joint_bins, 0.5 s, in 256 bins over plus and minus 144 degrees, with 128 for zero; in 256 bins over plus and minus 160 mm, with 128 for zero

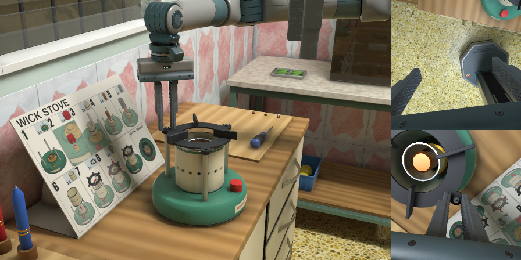R joints 85 12 -85 73 84 -92 -47, 694 -20 1052, 0 0 -100, 96 29 0, 20. L joints 122 55 -88 123 -59 103 -108, 436 274 1318, 0 0 -100, 0 -100 0, 128. Torso joints 826. Base. Camera 563 993 1455, 6 -92 -38, -100 -6 0

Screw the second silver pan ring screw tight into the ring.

129 128 127 128 129 129 76 39 128 128 128 128 128 128 128 255 128 128 128 128
